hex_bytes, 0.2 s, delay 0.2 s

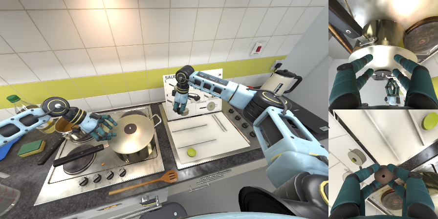R 91 455 453, 0 100 0, -39 0 -92, 14, tips 20 -15 130, 19 15 130, -19 15 130, -19 -12 130. L -252 443 299, 56 82 13, -22 0 97, 44, tips 19 30 131, 19 -30 131, -19 -30 131, -19 30 131. Base. Camera 616, 0 71 71, 100 0 0

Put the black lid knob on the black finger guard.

6F885473A7FD7FC2FEFFF8008008008007F77F48007FC7F38008008008008008008008008009BC800800800800800800800800800800800800800800800
